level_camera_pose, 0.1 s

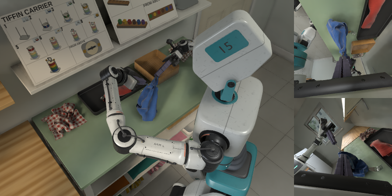R 62 959 1050, -61 17 -77, -41 77 49, 2. L -19 905 938, 54 66 52, -68 -3 73, 3. Base. Camera 1942, 0 74 67, 100 0 0
R516740513439517423459577549002 L495726484554566552432497573003 B500500500

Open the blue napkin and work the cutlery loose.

R514737512439517423459577549000 L496725485549573548432496574000
